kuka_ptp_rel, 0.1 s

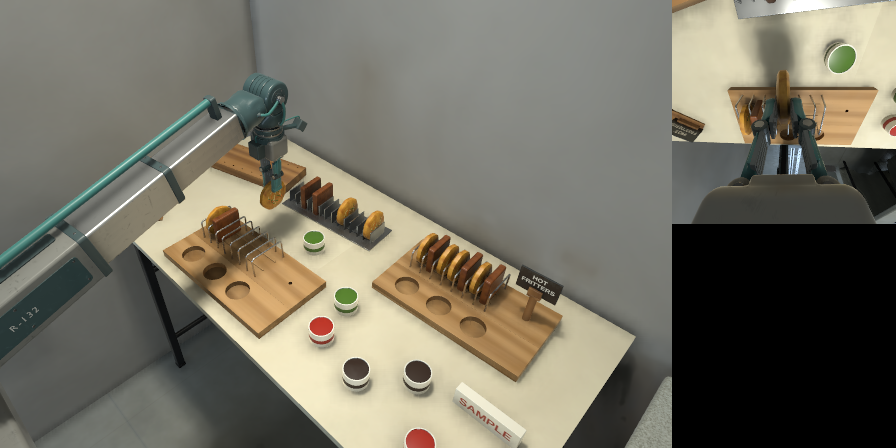R joints -8 102 155 155 2 -101 5, 797 108 947, 0 3 -100, 5 -100 -3, 16. Torso joints 531. Base. Camera 224 -673 1636, 54 54 -65, 71 -71 0

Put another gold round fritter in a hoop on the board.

PTP_REL {A1 -0.72, A2 0.21, A3 -9.6, A4 -9.6, A5 0.30, A6 -0.11, A7 1.16}
GRIP(15.8)
